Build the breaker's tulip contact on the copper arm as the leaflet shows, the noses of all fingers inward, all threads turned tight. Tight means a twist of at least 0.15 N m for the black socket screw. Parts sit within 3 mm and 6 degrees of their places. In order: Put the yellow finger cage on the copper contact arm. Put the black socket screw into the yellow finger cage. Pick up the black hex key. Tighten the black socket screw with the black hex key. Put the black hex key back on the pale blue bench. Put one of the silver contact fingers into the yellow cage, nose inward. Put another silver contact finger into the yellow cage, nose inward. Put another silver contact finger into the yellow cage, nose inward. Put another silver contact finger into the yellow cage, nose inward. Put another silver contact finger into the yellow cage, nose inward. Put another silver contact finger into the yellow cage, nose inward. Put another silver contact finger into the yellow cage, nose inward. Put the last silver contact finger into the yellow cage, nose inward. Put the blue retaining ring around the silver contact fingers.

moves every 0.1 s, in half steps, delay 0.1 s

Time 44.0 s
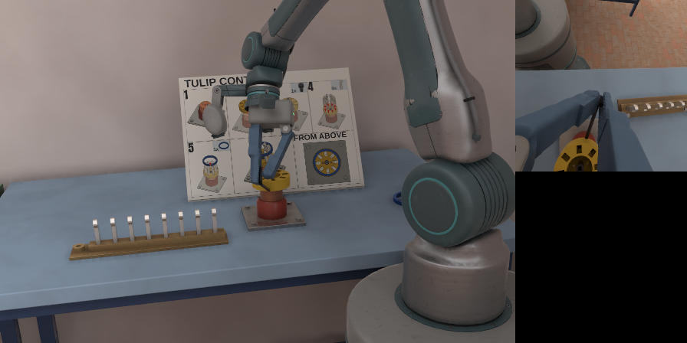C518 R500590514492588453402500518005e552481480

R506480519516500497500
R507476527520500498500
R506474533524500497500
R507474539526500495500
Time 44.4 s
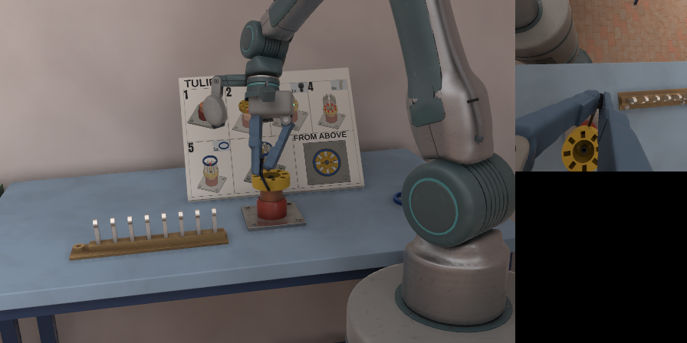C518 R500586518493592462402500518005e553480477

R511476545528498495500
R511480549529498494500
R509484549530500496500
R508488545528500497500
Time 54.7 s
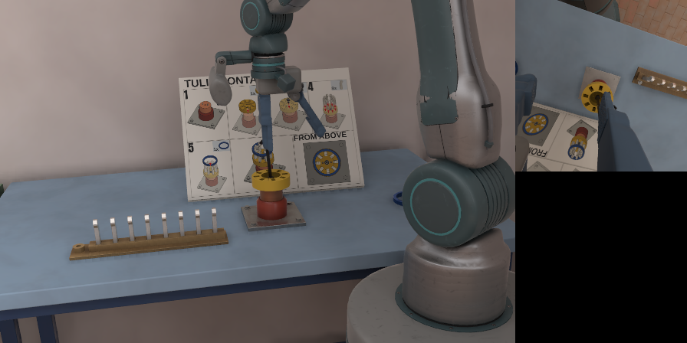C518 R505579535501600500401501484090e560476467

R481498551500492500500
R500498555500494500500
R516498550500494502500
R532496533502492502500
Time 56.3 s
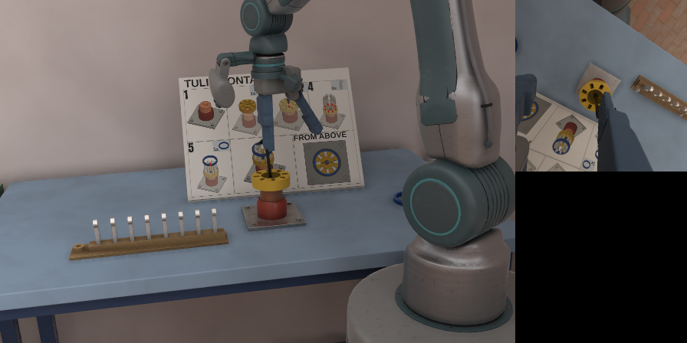C518 R505579536501600500407501463090e559477468

R481498551501492503500
R500498552502494501500
R517498545500494500500
R533496528500492500500
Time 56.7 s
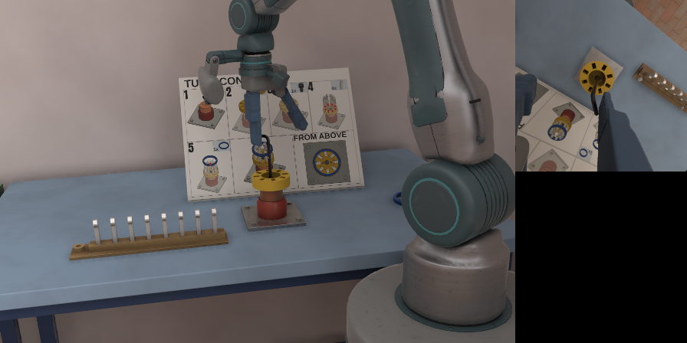C518 R501579546500600500409500458090e554479476

R544496510502492501500
R546498487502492501500
R545498469500494500500
R535498455500494500500
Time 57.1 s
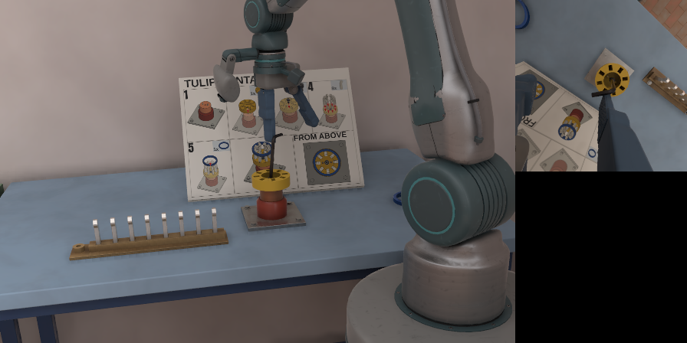C518 R509579549500600500412500452090e557479475

R524498447500492500500
R504498447500492500500
R487498455501494498500
R468498472500494500500
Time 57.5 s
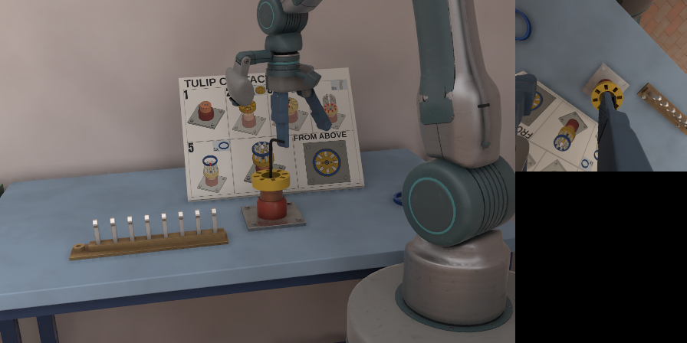C518 R513579539499600500415499448090e562476467

R458498488498492499500
R453498511498492499500
R455498528499492502500
R468498544499494502500
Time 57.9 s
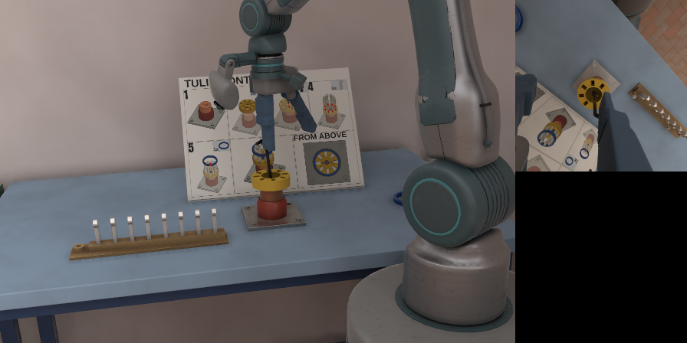C518 R505579537501600500418501443090e559477468

R482498551502494501500
R502498548502492501500
R520498540502492501500
R535496524502494501500
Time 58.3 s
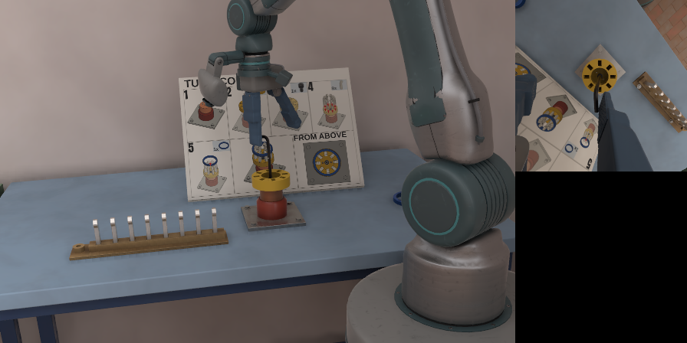C518 R500580547500600500421500439090e553479476

R546498506500494500500
R551498484500492500500
R548498467500492500500
R537498453500492500500
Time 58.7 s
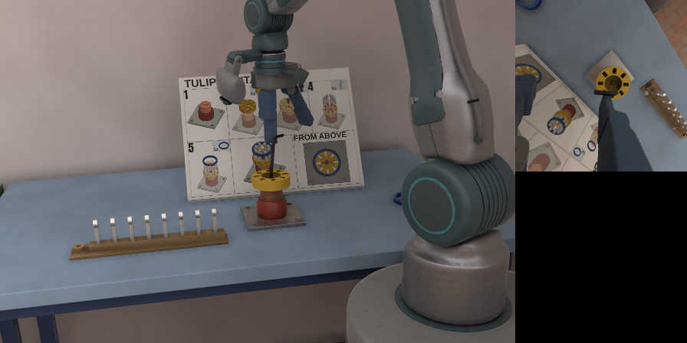C518 R509580549500600499424500435090e557479475

R522498447500494500500
R500498452501494499500
R481498461501492499500
R464498477500492500500
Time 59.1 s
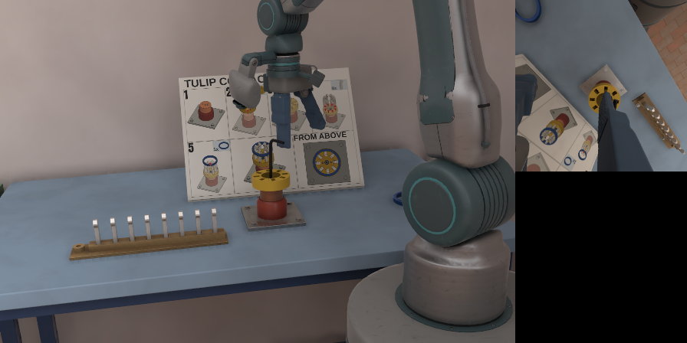C518 R513580538500600500428500430090e562476466

R455498492499494501500
R450498513499494501500
R453498529500492500500
R467498537500492500500
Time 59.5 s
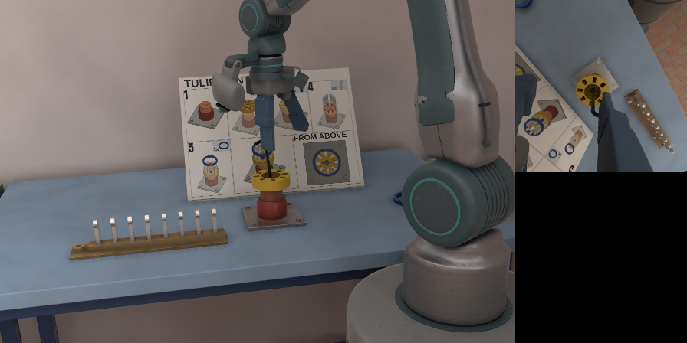C518 R504580537500600500432500427090e558477469

R483498538
R495496531500496503500
R502496520
R504496510
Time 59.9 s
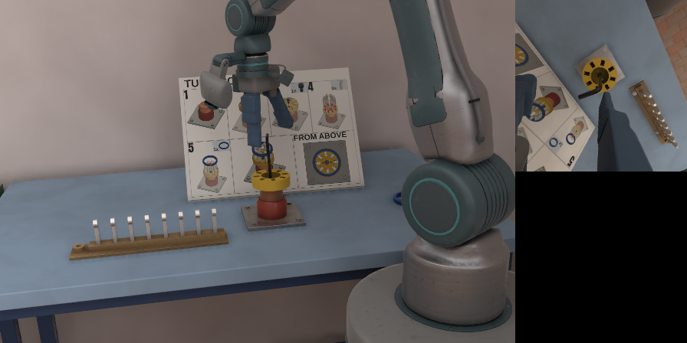C518 R499580545500600499435500424090e553479476

hold
hold
hold
R503498497502528499460
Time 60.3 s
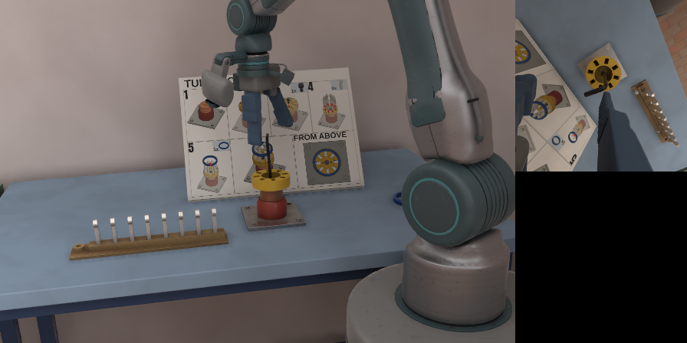C518 R499580547500600500435499424090e553480477

R505500496502558499460
R504500496500568500460
R505498496500566500461
R506498497500562500500
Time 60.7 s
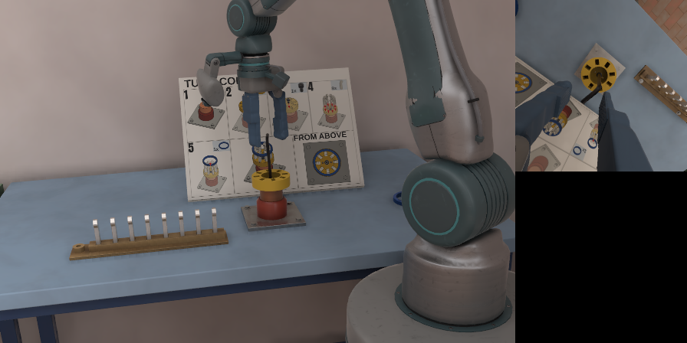C518 R499580547500600500411500455044e553480476

R508498497500554500500
R514498496500544500500
R520500493500534500500
R523502492500520500500
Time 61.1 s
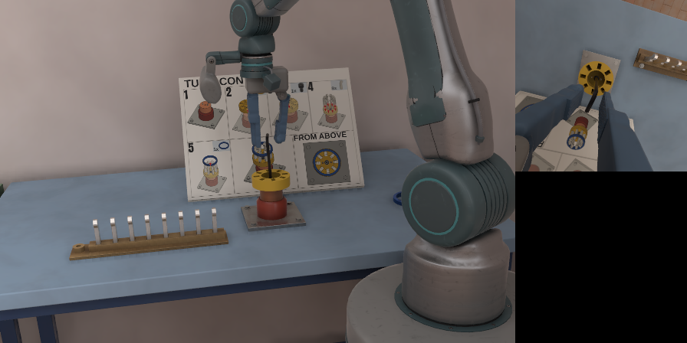C518 R501580546500600500400500492030e554479476

R522502493
R516500496
hold
hold
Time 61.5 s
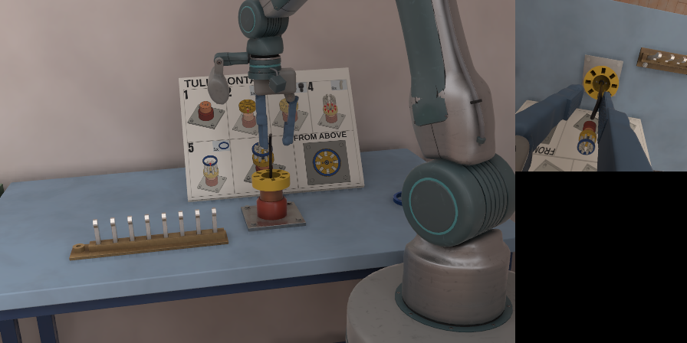C518 R505581545500600500400500498030e556479474

hold
hold
hold
hold
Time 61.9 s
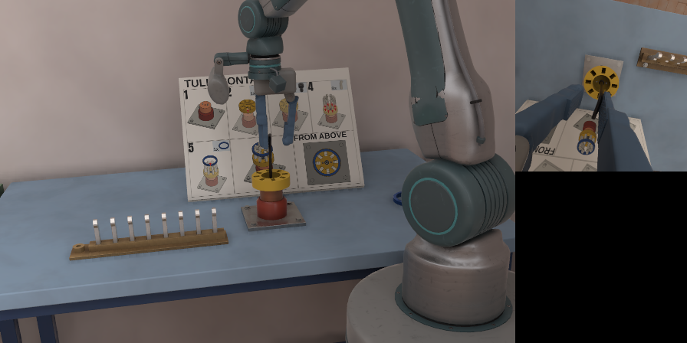C518 R505581545500600500400500497030e556479474

R502498498500500500470
hold
hold
hold
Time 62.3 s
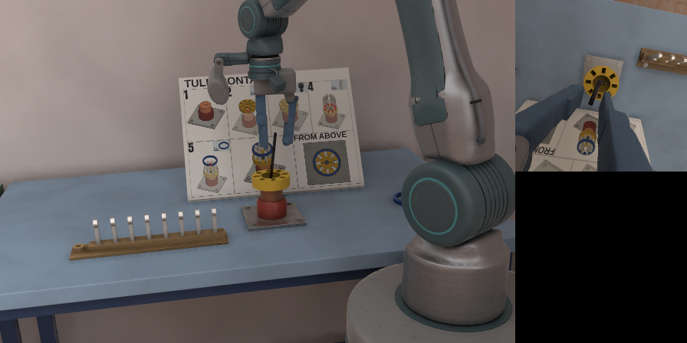C518 R505581545500600500400500497014e556479474

hold
hold
hold
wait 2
R502498502496500502500
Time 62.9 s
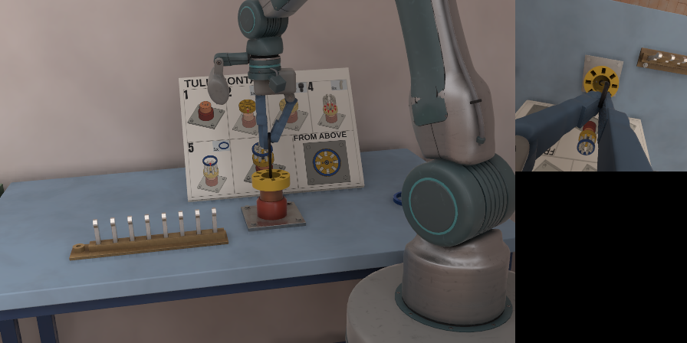C518 R505581545500600500400500497000e556479474

R502498504492500502500
R502498506488500502500
R502500506486500502500
R502500508484500500500
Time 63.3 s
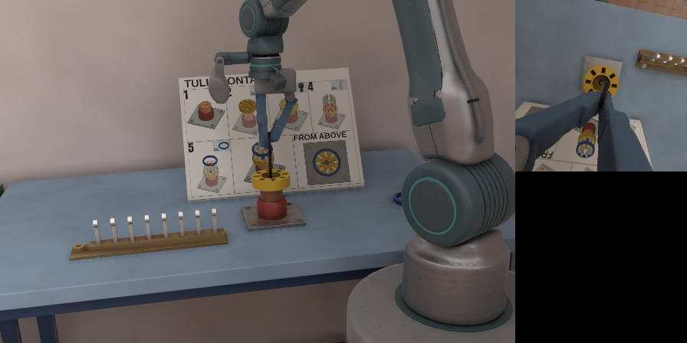C518 R505581546499600494400499497000e554480477

R502500508484500500500
R502500508486500502500
R502500504486500502500
R502500504488500500500
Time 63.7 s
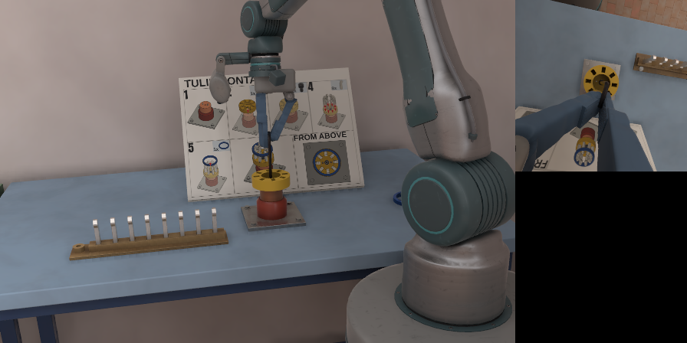C518 R505582548499598482400498497000e552482484

R502500504492500500500
R502500500496500500500
R502498498498500500500
R502498498
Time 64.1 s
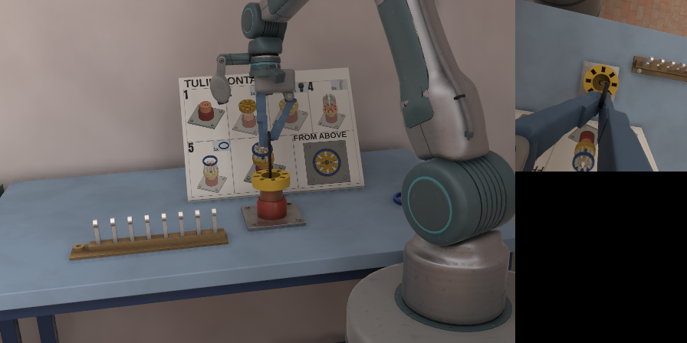C518 R505582549499597475400498497000e550484489

hold
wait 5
R502496498
R504496498
hold
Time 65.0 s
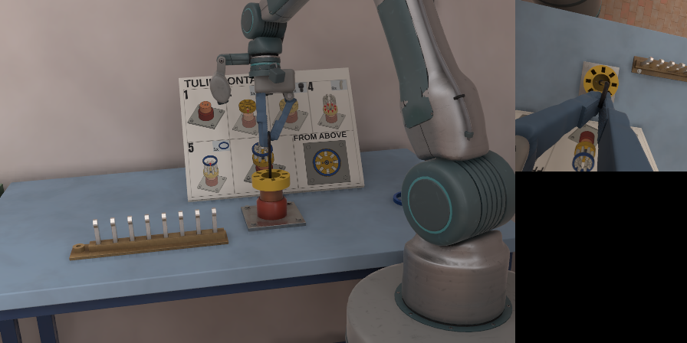C518 R505582549499597475400498497000e550484489

hold
R502498500
hold
R502500498
R502502498
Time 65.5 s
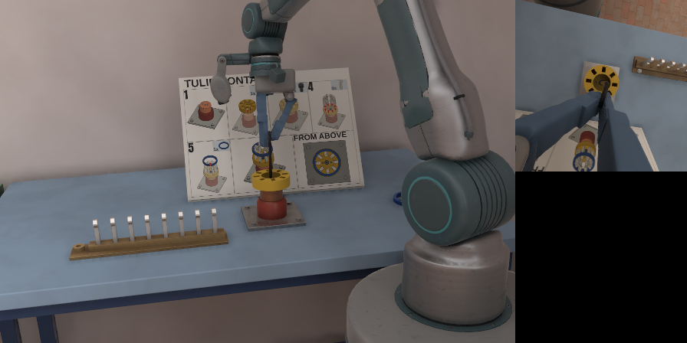C518 R505582549499597475400498497000e550484489

R502502498
R502502498
hold
hold
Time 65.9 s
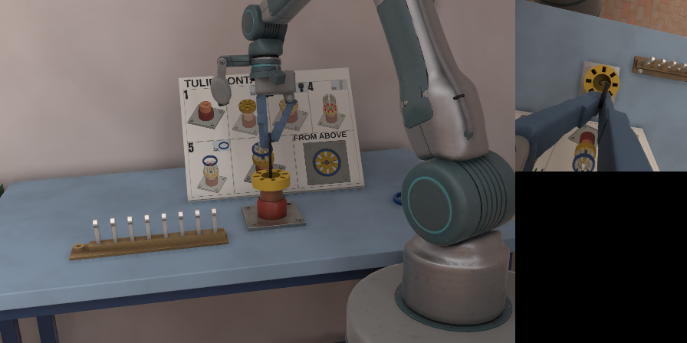C518 R505583549499597475400498497000e550484489

R502498498
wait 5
R502498498500500500516
hold
hold
hold
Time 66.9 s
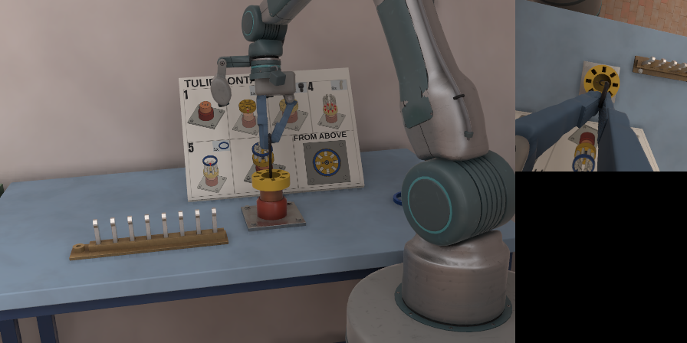C518 R505584549499597475400499497009e550485489

hold
hold
R500496496504500500500
R498494492510502500500
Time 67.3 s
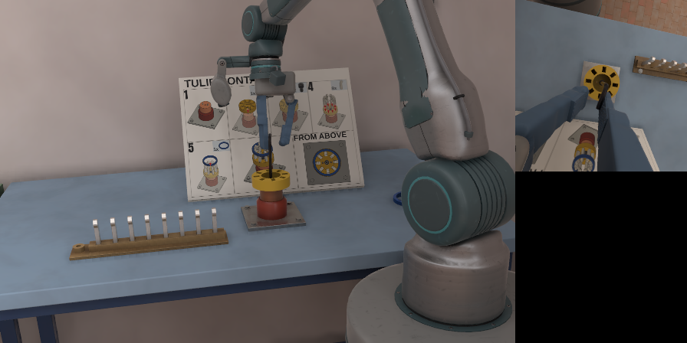C518 R505584549499597475400499497022e550485489

R500490488518502500500
R502490486522502500500
R502490484524502498500
R502490484526504498500
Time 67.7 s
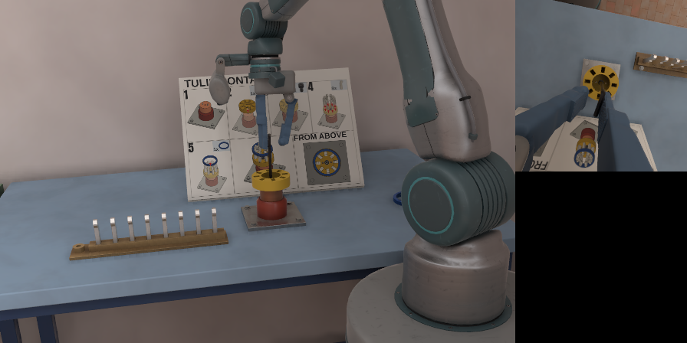C518 R505583547499599486400499498022e553481482

R502492488520502500500
R502494494
R502498500502500500500
hold
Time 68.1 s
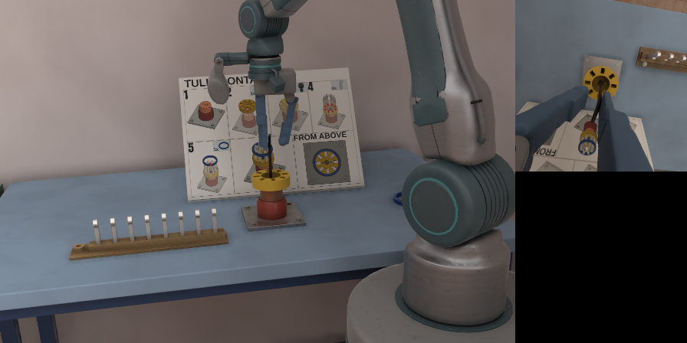C518 R505581545500600500400500500022e556479474

hold
hold
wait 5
R504498498500504500500
R504498498500506500500
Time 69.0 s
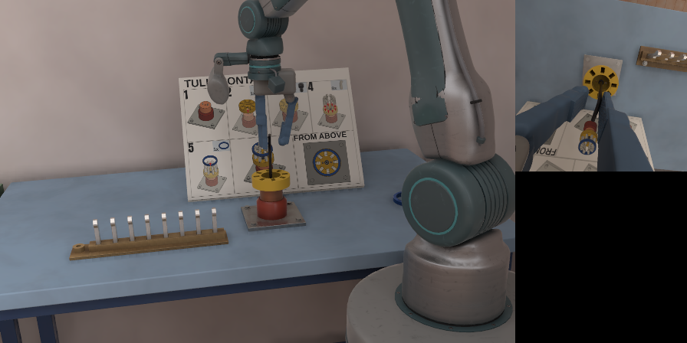C518 R505581545500600500400500500022e556479474

R504496498
hold
hold
hold
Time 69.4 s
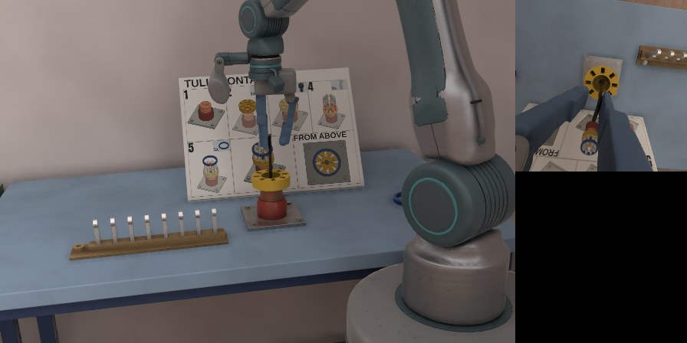C518 R505581545500600500400500502022e556478474

hold
R502498498500500500478
hold
hold
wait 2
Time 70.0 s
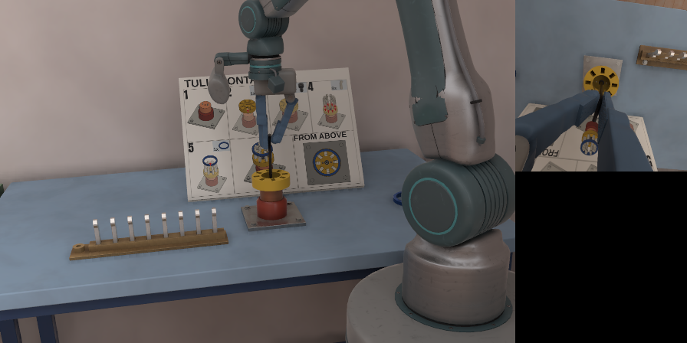C518 R505581545500600500400500502005e556478474

hold
hold
hold
R504498500500516500500
R506498500500528500500
